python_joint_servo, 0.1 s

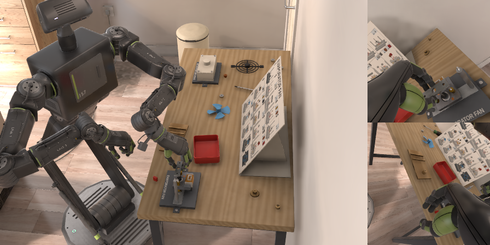R joints 69 58 -72 134 78 -60 6, 341 -105 971, 0 0 -100, 37 93 0, 20, tips 15 29 125, 24 65 125, 6 64 125, -10 40 66, -21 39 60. L joints 80 0 -79 75 38 -103 95, 561 -39 982, 3 1 -100, -88 -47 -4, 15, tips 14 -31 124, 24 -61 125, 6 -61 126, -10 -43 56, -22 -41 51. Torso joints 437. Base. Camera 1368 -888 2193, -51 56 -65, 78 62 -7
right.servo_j([1.199, 1.020, -1.263, 2.340, 1.362, -1.051, 0.102])
right.gripper.move(0.020)
right.move_thumb(0.015, 0.029, 0.125)
right.move_index(0.024, 0.065, 0.125)
right.move_middle(0.006, 0.064, 0.125)
right.move_ring(-0.010, 0.040, 0.066)
right.move_little(-0.021, 0.039, 0.060)
left.servo_j([1.388, -0.004, -1.386, 1.314, 0.657, -1.796, 1.653])
left.gripper.move(0.015)
left.move_thumb(0.014, -0.031, 0.124)
left.move_index(0.024, -0.061, 0.125)
left.move_middle(0.006, -0.061, 0.126)
left.move_ring(-0.010, -0.043, 0.056)
left.move_little(-0.022, -0.041, 0.051)
torso.move(0.437)
base.move(0.000, 0.000, 0.000)

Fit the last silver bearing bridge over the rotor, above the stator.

right.gripper.move(0.021)
right.move_thumb(0.015, 0.030, 0.125)
right.move_index(0.024, 0.066, 0.125)
right.move_middle(0.006, 0.065, 0.125)
right.move_ring(-0.010, 0.041, 0.066)
right.move_little(-0.021, 0.040, 0.060)
left.servo_j([1.373, -0.018, -1.384, 1.279, 0.661, -1.791, 1.650])
left.gripper.move(0.000)
left.move_thumb(0.016, -0.047, 0.119)
left.move_index(0.023, -0.054, 0.123)
left.move_middle(0.005, -0.053, 0.123)
